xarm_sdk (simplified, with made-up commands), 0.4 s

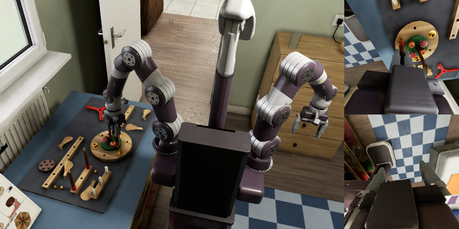R 237 -375 312, 0 0 -100, 0 -100 0, 94. L 140 475 187, -2 0 -100, 44 90 -1, 13. Base. Camera -796 50 1166, 75 13 -65, 21 -98 5
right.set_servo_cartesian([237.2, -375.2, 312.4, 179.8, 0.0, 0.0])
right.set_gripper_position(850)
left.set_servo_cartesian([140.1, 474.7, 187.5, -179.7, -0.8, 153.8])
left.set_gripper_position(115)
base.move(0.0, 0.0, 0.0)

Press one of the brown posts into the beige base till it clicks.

right.set_servo_cartesian([237.7, -374.8, 312.4, 179.9, 0.0, 0.0])
left.set_servo_cartesian([224.2, 458.8, 153.6, -179.7, 0.0, 153.8])
left.set_gripper_position(1)
base.move(-0.2, 0.0, 0.0)
